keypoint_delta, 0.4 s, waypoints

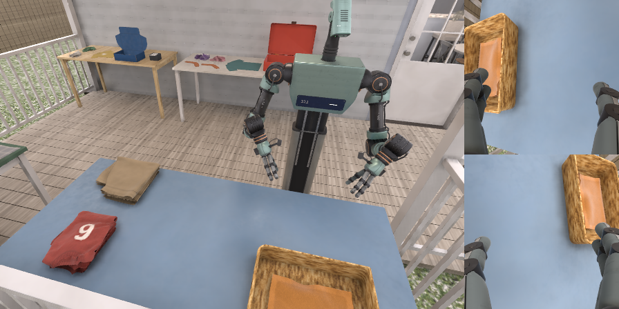R 197 718 843, 41 77 -49, -25 -42 -87, 126, tips 0 -75 145, 12 74 146, -12 74 146. L 507 717 753, -61 77 -20, 26 42 87, 126, tips 0 76 145, 12 -74 146, -12 -74 146. Base. Camera 1761, 1 59 81, 100 -1 0

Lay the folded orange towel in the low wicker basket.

R500500498498501500499502500i500500500m500499500 L498500498500498497504505503t500500500i500500500m500501500 B445495498
